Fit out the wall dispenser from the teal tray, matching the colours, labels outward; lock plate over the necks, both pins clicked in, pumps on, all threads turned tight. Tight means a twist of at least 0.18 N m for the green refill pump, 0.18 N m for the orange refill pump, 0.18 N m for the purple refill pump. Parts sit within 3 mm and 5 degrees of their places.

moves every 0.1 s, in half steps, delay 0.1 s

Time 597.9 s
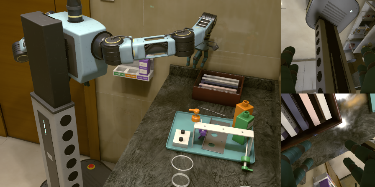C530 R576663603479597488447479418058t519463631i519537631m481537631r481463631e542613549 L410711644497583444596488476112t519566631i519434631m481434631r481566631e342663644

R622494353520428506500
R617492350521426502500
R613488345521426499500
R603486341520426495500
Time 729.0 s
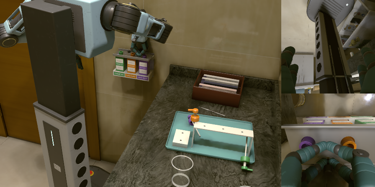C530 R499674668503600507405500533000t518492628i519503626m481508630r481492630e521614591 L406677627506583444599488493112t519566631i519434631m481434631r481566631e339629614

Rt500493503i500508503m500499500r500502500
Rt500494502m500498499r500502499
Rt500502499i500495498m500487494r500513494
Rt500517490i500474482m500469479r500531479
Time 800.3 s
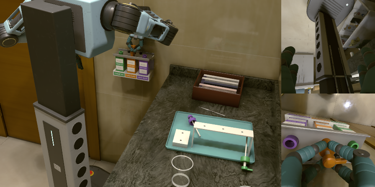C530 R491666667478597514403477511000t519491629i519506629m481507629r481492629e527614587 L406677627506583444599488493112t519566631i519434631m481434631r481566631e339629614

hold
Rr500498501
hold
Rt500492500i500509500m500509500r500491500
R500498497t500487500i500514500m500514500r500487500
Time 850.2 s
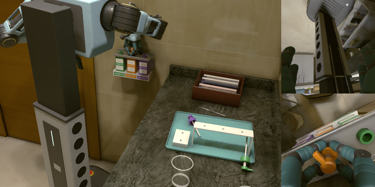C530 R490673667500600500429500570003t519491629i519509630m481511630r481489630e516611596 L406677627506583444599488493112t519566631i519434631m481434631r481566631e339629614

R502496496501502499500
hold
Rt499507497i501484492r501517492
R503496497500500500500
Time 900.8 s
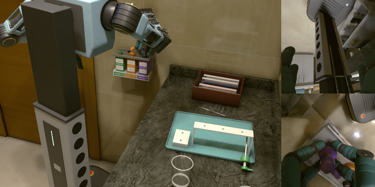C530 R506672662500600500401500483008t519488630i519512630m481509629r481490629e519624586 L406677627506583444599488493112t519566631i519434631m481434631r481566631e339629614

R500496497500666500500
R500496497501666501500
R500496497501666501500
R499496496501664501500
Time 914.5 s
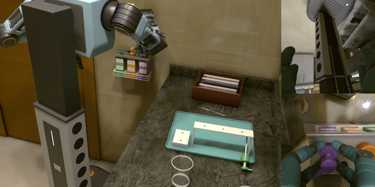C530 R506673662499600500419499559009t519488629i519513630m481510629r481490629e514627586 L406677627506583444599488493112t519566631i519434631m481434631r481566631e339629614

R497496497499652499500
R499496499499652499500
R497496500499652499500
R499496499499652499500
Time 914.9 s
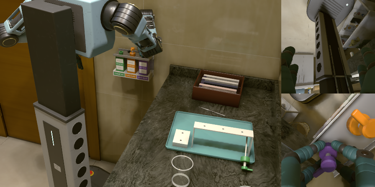C530 R507673662499600500477499597009t519488629i519513630m481510629r481490629e509630586 L406677627506583444599488493112t519566631i519434631m481434631r481566631e339629614

R497496497499646499500
R497496497499618499500
R496496498499586499500
R496496498500560500500t500508496r500512495
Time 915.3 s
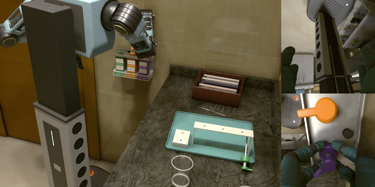C530 R507673662499600501547500588009t519488629i519513630m481510629r481491628e504632586 L406677627506583444599488493112t519566631i519434631m481434631r481566631e339629614

R496496498500548500500
R496496498500542500500
R496496498499538499500
R497496500499528499500
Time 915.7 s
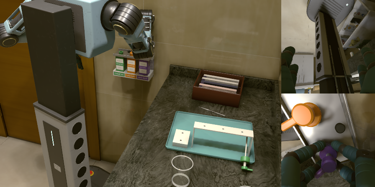C530 R507673662499600501571500571008t519488629i519512630m481510629r481492628e501633586 L406677627506583444599488493112t519566631i519434631m481434631r481566631e339629614

Rt499508497r500509496
Rm500487494r500511495
hold
hold
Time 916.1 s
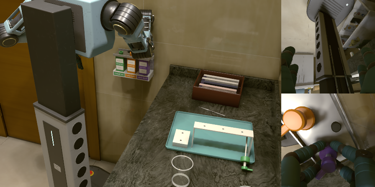C530 R506673662500600501575500566007t519489629i519511630m481510629r481492628e501633587 L406677627506583444599488493112t519566631i519434631m481434631r481566631e339629614

hold
R496492498499498501500t500504499i500493497m500493497r500506498
R496490498499496501500t500501500i500501500m500500499r500501500
R496488498499492501500t500498500i500502500m500502500r500498500
R496486498500488500500t500496500i500504500m500503500r500496500
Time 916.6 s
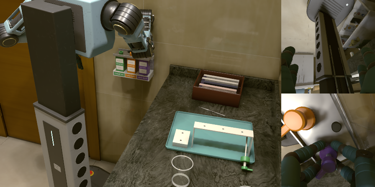C530 R506672662499600500574501567011t519487629i519514630m481513630r481490629e501633587 L406677627506583444599488493112t519566631i519434631m481434631r481566631e339629614

R497486497500482500500t500493500i500507500m500506500r500492500
R497488497501470499500t499492501i500508500m500508500r500490501
R499494499500438500500t499495502i500507500m500508501r500490501
R500498497500404500500i500503500m500505501r500491501
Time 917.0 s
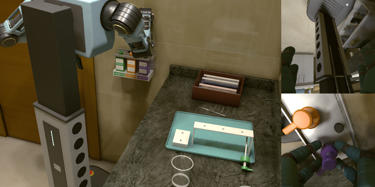C530 R506671662500600500559500580026t518479630i519522631m481521630r481479630e502632587 L406677627507583444599487493112t519566631i519434631m481434631r481566631e339629614

R503500497500378500500t500499501m500502501r500493501
R503498497501366501500
R500498497501362501500m500499500r500501500
R500498497501360501500r500504500
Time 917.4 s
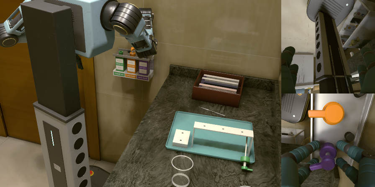C530 R506671662500600500503500600027t519479631i519522631m481522631r481474631e507631587 L406677627506583444599488493112t519566631i519434631m481434631r481566631e339629614

R500502497500358500500
R501504499500366500500
R501504499500400500500
Rt500499500
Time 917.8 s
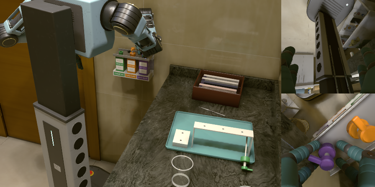C530 R506671662500600500438500578027t519479631i519522631m481522631r481478631e512628587 L406677627507583444599487493112t519566631i519434631m481434631r481566631e339629614

hold
hold
Rt499498501
hold
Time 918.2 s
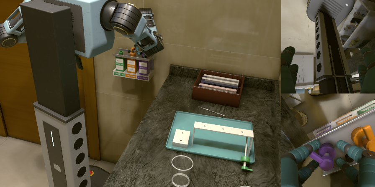C530 R506671662500600500429500571027t519479631i519522631m481522631r481478631e513628587 L406677626506583444599487493112t519566631i519434631m481434631r481566631e339629615

Ri500495500m500495500r500505500
R504508499500502500500t499500500i500499500m500498500r500502500
R507512499500504500500t500504499i500493498m500493498r500507498
R507514499500508500500t500509497i500488496m500487495r500513495
R506512500500512500500t500511496i500483494m500483493r500517493
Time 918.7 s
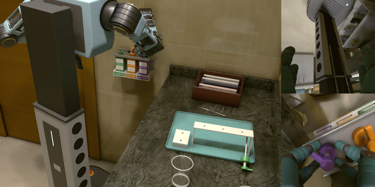C530 R506672662500600499431500572014t519484629i519513628m481514629r481486629e513628587 L406677626506583444599488493112t519566631i519434631m481434631r481566631e339629615

R503510503501520499500i500487495
R500504500501528499500t500507498i500491497m500489496r500509497
R501502499500534500500t500508498i500491496m500489496r500510496
R501502499500538500500i500491497
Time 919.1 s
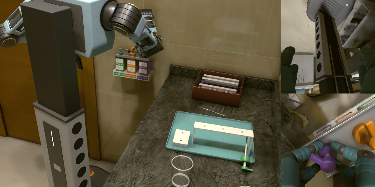C530 R506673662500600500439500579008t519486628i519510627m481512628r481489628e512628586 L406677627506583444599488493112t519566631i519434631m481434631r481566631e339629615

R501502499500538500500i500490497m500488496r500512496
R501502499500538500500t500508498m500488495
R501502499500534500500
R501502499499528499500
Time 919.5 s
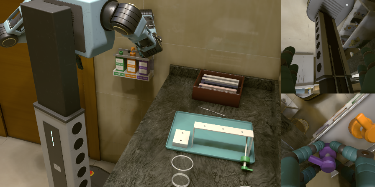C530 R507673662500600501454499589008t519487629i519511629m481510628r481491628e511629586 L406677627506583444599488493112t519566631i519434631m481434631r481566631e339629615

R499502499499522499500t499509497i500488495
R499500499499518499500
R499500499497516500500
R500500500497516500500
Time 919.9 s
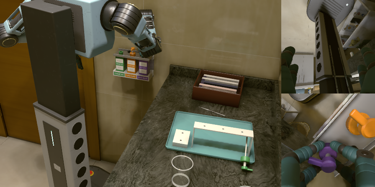C530 R507673662500600501462499592007t519487629i519511628m481510628r481491628e510630586 L406677626506583444599488493112t519566631i519434631m481434631r481566631e339629615

R500500500499516501500
R500500500500516500500
R500502497500516500500
R500502497497518500500
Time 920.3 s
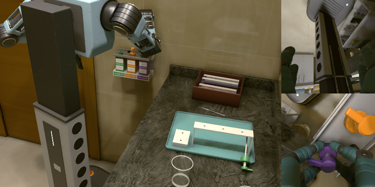C530 R507673662500600501467499595006t519487629i519510628m481510628r481491628e510630586 L406677627506583444599488493112t519566631i519434631m481434631r481566631e339629615

R500500497497518500500
R501500499497518500500
R501500499500516500500
R501500499500516500500t500510496i500489495m500487495r500511495
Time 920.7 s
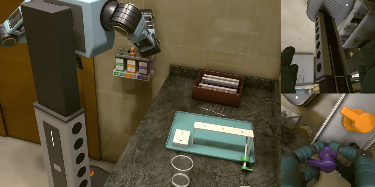C530 R507673662500600500474500597006t519487629i519509628m481511628r481491628e509630586 L406677627506583444599488493112t519566631i519434631m481434631r481566631e339629615

R501502499500516500500
R501502499499518501500
R500500497500498500500
hold
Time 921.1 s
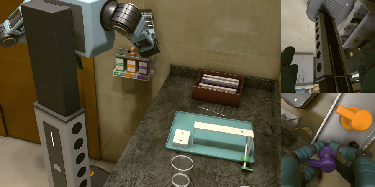C530 R507673662500600500478500598005t519488629i519509628m481510629r481491628e509630586 L406677627506583444599488493112t519566631i519434631m481434631r481566631e339629615

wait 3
R501498499t500506498i500493497m500492497r500507497
Rt500501500i500499500m500499500r500501500
R501496499t500498500i500502500m500502500r500498500
Rt500496500i500504500m500504500r500496500
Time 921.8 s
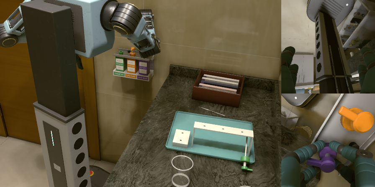C530 R506673662500600501475499597007t520487630i519510628m481512629r481490629e509630586 L406677627506583444599488493112t519566631i519434631m481434631r481566631e339629614

R501496499t500492500i500510501m500509500r500491501
R500494497t499489501i500514502m500512501r500486502
Rt499489501i500515502r500484502
R500490494t499489502i500509502m500508502r500489502
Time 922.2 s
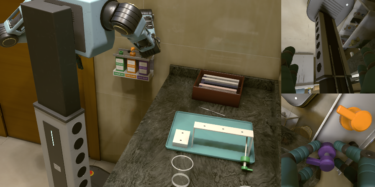C530 R506672662500600501476499597029t519479629i519524630m481520630r481476630e509630586 L406677627506583444599488493112t519566631i519434631m481434631r481566631e339629614

R502478496t499489502i500503501m500508502r500496501
R503462497t499489502m500508502r500500501
R503448497t500494501m500507501r500502500
R507440496t500503500
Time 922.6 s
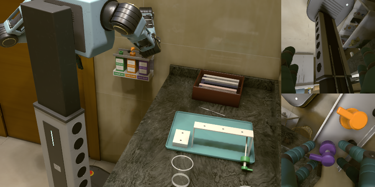C530 R507668662500600501476499597040t518469631i519525631m481526632r481474631e510629587 L406677627506583444599488493112t519566631i519434631m481434631r481566631e339629614

R522444485500506506500t501506500r500501500
R542454469500512508500t501506499
R566462444495518513500t500506499e548504469
R585470418490522515500t500502499m500498499e584494446
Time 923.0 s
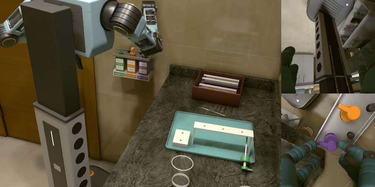C530 R513660657496600500482499598034t519475631i519525631m481529632r481475631e513629585 L406677627507583444599487493112t519566631i519434631m481434631r481566631e339629614

R597480390481528518500m500497499e617476426
R606488371474532519500t500499500m500497499e632460410
R608494355467536520500e628450397
R609498347464536520500m500498500e614444391
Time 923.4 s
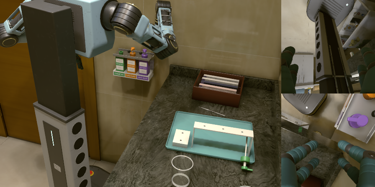C530 R529658638486598489498511599034t519475631i519525631m481526631r481475631e532625573 L406677627507583444599488493112t519566631i519434631m481434631r481566631e339629614

R606498341463538519500e597442387
R603498338463540519500e582442385
R599496336463542519500e565444385
R598494335465542519500e552444386
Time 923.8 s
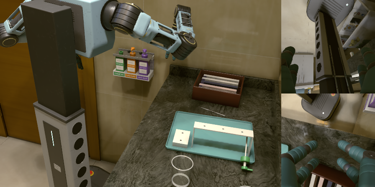C530 R542658617475594477514527595034t519475631i519525631m481525631r481475631e546617555 L406677627507583444599488493112t519566631i519434631m481434631r481566631e339629614

R593492333468544516500e544434383
R591492330471544516500e537422381
R586490329475546515500e524422379
R584488329478548512500e510432384
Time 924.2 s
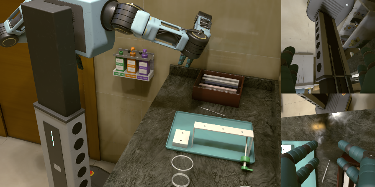C530 R558656589459586470534544583034t519475631i519525631m481525631r481475631e552606536 L406677626506583444599488493112t519566631i519434631m481434631r481566631e339629614

R579486327483550511500
R575486326486550508500
R573486323489552505500
R568484321493552501500
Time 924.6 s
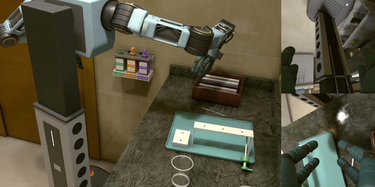C530 R570655562448582477552552568034t519475631i519525631m481525631r481475631e551597519 L407677626506583444599488493112t519566631i519434631m481434631r481566631e339629614

R563482321494554497500
R559480319499554493500
R553480319500556489500
R549480318502558485500
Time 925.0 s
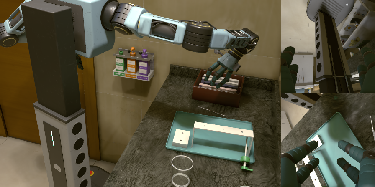C530 R578653538445583491569551552034t519475631i519525631m481525631r481475631e546587505 L407677626506583444599488493112t519566631i519434631m481434631r481566631e339629615

R544480316504560480500
R540480315508560476500
R535480314509562472500e449446449
R530482313512564466500e449460452
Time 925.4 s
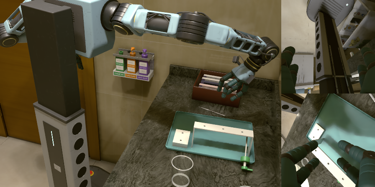C530 R586650507457589513589539525034t519475631i519525631m481525631r481475631e539577496 L407677626506583444599488493112t519566631i519434631m481434631r481566631e339629615

R525486313513566461500e452474452
R522490313514566457500e452490455
R518492317516566452500e447514449
R514496325516564452500e445542450
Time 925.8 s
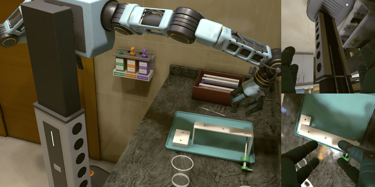C530 R591649483481593530598521497034t519475631i519525631m481525631r481475631e531575488 L406677626506583444599488493112t519566631i519434631m481434631r481566631e339629615

R508502353516556458500e455556457
R502508388514544465500e464556468
R499508432509528478500
hold
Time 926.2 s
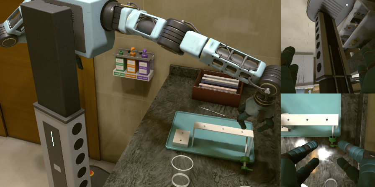C530 R592649462511591540596501471034t519475631i519525631m481525631r481475631e525583483 L406677626506583444599488493112t519566631i519434631m481434631r481566631e339629615

hold
hold
hold
hold
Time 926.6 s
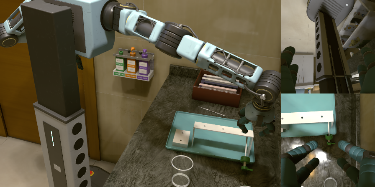C530 R593649461512591540595500470034t519475631i519525631m481525631r481475631e524584482 L406677626506583444599488493112t519566631i519434631m481434631r481566631e339629615

hold
hold
R498498504
R498498507
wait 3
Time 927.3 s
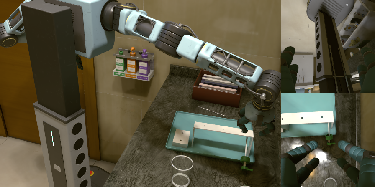C530 R593649462512591539595500470034t519475631i519525631m481525631r481475631e524583482 L406677626506583444599488493112t519566631i519434631m481434631r481566631e339629615

hold
L499502501
R499506501e499510499 L499510501e500510500
R499520501e499522499 L499522501e500522500
R499538501e500540500 L499540501e500538500
R499554501e501552501 L499556501e500550500
